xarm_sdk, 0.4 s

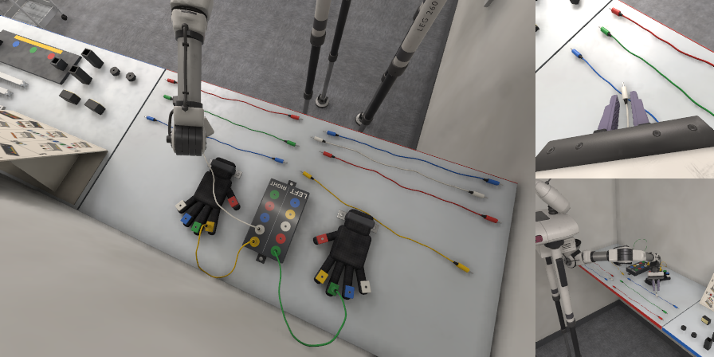R 711 -292 896, -30 -53 -79, -87 49 0, 20. Base. Camera 873 119 1534, -21 -21 -95, -50 86 -7
arm.set_servo_cartesian([710.5, -292.4, 896.0, 180.0, -37.7, -119.1])
arm.set_gripper_position(157)
base.move(0.0, 0.0, 0.0)

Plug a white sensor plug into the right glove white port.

arm.set_servo_cartesian([701.6, -305.4, 872.1, 179.7, -37.1, -119.4])
